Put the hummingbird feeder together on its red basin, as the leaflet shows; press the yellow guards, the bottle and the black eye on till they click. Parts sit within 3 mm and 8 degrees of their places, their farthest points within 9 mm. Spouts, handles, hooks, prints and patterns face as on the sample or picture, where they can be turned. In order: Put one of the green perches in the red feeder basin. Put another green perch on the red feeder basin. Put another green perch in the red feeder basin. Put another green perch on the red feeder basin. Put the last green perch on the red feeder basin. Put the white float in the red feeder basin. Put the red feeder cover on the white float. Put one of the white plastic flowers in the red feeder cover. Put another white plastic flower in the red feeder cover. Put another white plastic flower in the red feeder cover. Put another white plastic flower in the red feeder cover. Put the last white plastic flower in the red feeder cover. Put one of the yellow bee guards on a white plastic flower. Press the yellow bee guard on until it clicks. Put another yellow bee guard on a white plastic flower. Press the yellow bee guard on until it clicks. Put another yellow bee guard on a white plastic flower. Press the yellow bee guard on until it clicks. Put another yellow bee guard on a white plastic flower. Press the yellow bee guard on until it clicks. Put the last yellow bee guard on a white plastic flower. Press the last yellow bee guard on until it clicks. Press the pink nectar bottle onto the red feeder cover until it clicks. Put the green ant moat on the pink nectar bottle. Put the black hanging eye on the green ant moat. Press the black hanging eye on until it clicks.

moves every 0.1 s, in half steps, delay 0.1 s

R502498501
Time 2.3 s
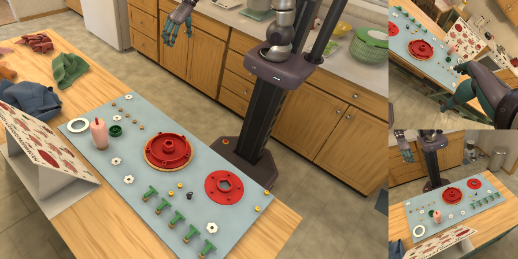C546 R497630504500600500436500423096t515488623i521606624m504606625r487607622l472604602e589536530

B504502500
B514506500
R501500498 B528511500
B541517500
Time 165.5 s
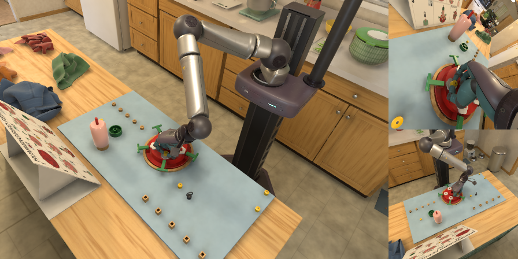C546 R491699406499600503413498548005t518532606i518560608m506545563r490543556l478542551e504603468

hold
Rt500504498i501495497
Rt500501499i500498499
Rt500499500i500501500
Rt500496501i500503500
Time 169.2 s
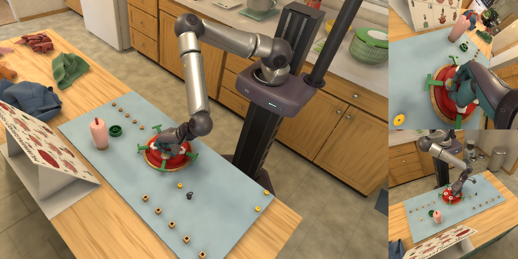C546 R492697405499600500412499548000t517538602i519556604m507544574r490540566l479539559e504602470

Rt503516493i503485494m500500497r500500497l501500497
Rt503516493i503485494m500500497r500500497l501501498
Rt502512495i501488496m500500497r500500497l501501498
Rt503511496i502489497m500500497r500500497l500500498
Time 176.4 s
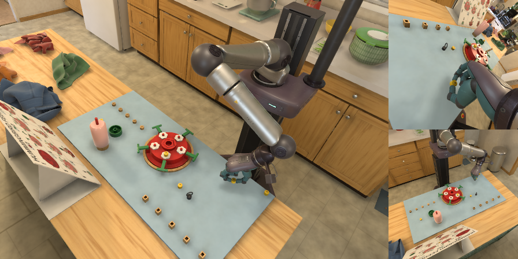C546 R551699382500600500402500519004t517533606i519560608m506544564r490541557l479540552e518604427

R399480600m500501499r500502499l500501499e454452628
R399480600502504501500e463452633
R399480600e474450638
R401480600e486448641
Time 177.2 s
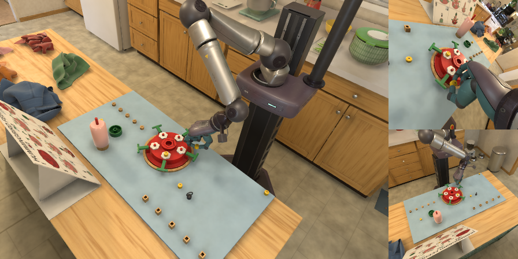C546 R518692414500600500402500522005t517533606i519560608m506545562r490543556l478542551e509588471

R416506583e519480600
R443522559
R469530533
R491526512
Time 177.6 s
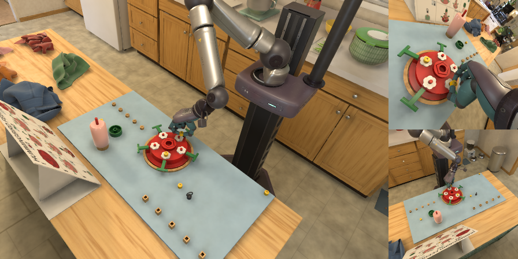C546 R504693428500600500403500523005t517533606i519560608m506545562r490543556l478542551e512584488

hold
hold
hold
hold
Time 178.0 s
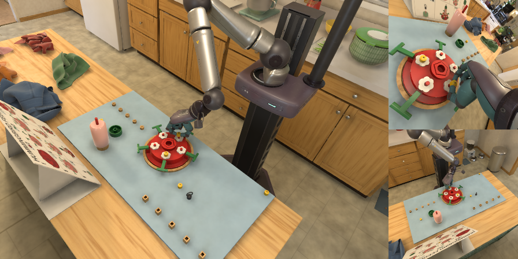C546 R502696429500600500403500523005t517533606i519560608m506545562r490543556l478542551e511586489

hold
hold
hold
R504498499
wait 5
Rt502504498i501493496
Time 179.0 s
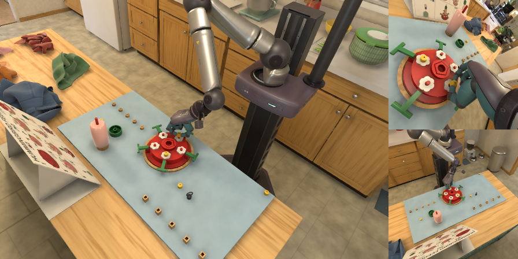C546 R502696429500600500403500523005t517533606i519560608m506545562r490543556l478542551e511586488

hold
hold
R501500502501500502500
R501502502502500507500
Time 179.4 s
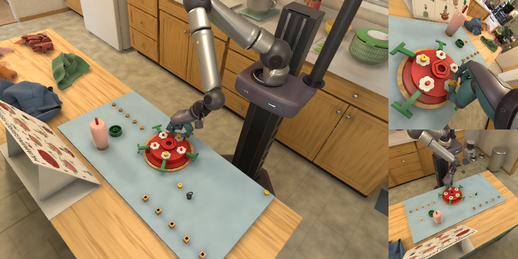C546 R502696429500600500403500523005t519532606i518560608m506545562r490543556l478542551e511586488

R503506503502500509500
R503510503
R501512502
R501514502
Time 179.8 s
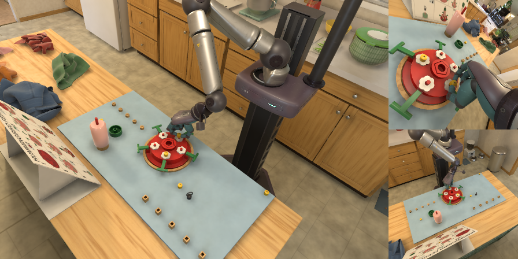C546 R502697429497600501403496523005t519532606i518560608m506545562r490543556l478542551e510587486

R501510502
R502506501
hold
Rt499504498
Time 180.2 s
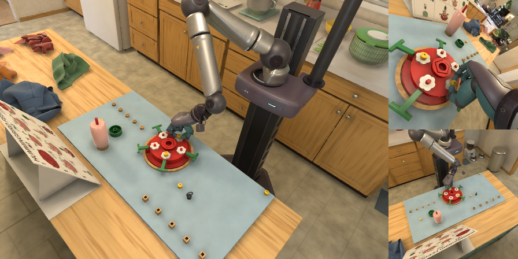C546 R502699430496600501403496523005t519532606i518560608m506545562r490543556l478542551e509589486

hold
hold
Rt500502499i500496498
Rt501500500i500499500
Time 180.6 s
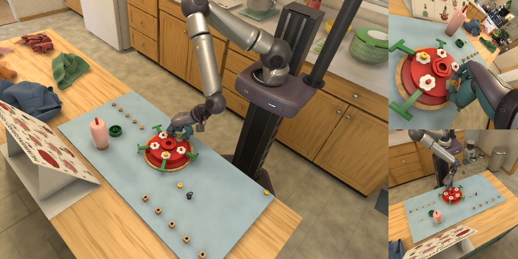C546 R502699429496600501403496523005t518533606i518560608m506545562r490543556l478542551e509589486

Rt501498500i500502500
Rt501495500i500504500
Rt500494501i500505499
Rt500496500
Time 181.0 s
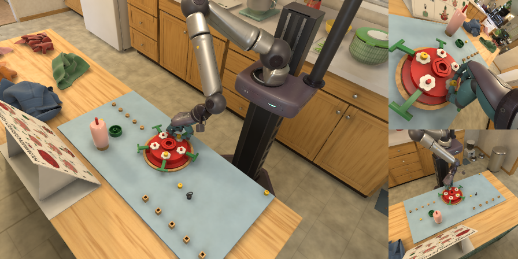C546 R502699429496600501403496523010t519529606i518563608m506545562r490543556l478542551e509589486

Rt499500500m500499505r500498504l500499504
Rm500498507l500499503
R501490502499500498500m500498508r500498507l501498506
R503476503498500493500t499500500m500500506r500500504l500500503
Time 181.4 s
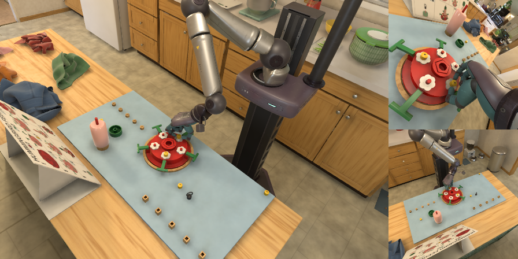C546 R502699429496600501403496523012t518528607i518566607m506543568r490541559l478540554e509589486

R504470501498500493500t499505500i500496501m500500505r500499506l501499505
R504476501
R502488501i500495500m500500502
Ri500494500
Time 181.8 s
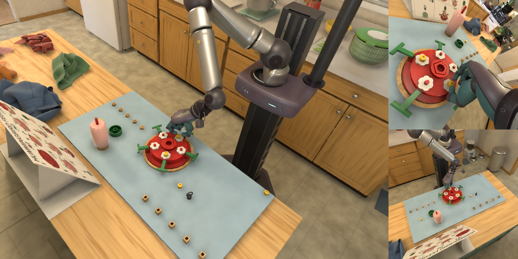C546 R503695430500600500403500523006t517532607i518562608m506543573r490540566l479539559e511585488

Rt500502500
Rt500498500i500499500
Rt501506496i502492495m500500499r500500499l500500499
Rt500503500i500499500m500500501r499500500l500500501
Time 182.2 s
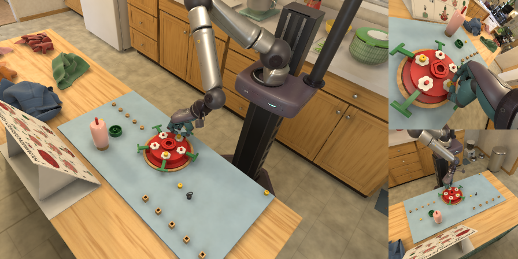C546 R503695430500600500403500523002t517533607i518558608m506543574r490540566l479539559e511585488

Rr500500501
Rt500504499i500496499m500500499r500500499l500500499
R502502501t500500501i500501500m500501500r501500500l501500500
R502510501
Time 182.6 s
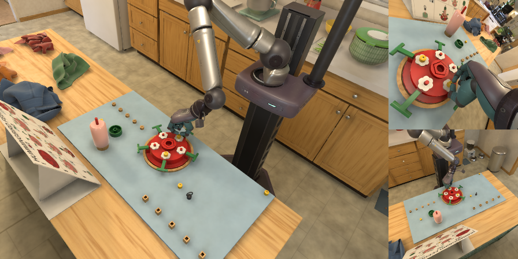C546 R503695430500600500403500523000t518537606i519556608m506543574r490540566l479539560e511585488

R502516501m500500501r500500501l500500501e490520499
R504522501t500499500
R506524502i499502501
R506530502i499502502
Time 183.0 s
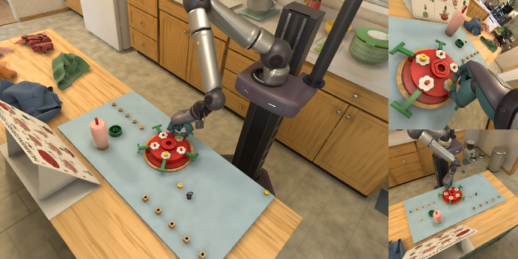C546 R503697429499600500403499523000t517538605i519556606m506543574r490540566l479539560e510587488

R506530500t501500501i500500501r500500499l500500499
Rt501505500i501495500m500500497r500500497l501500498
Rt502511497i502490498l501500497
Rt503517493i503484494m500500497r500500497
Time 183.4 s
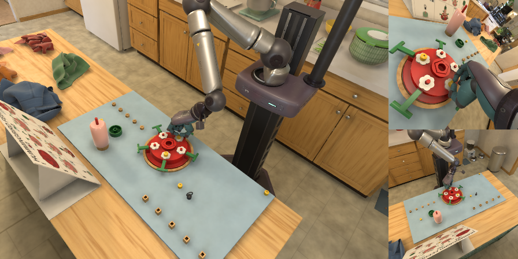C546 R503697430498600500403498523000t517539602i520557603m506543573r490540565l479539559e510588488

R506526500501500496500t503518491i502482492m500500497r500500497l501500497
Rt502513494i501486494m500500497r500500497
Rt503511496i502487496m500500497r500500497l501500498
Rt503510497i502488497m500500497r500500497l500500498
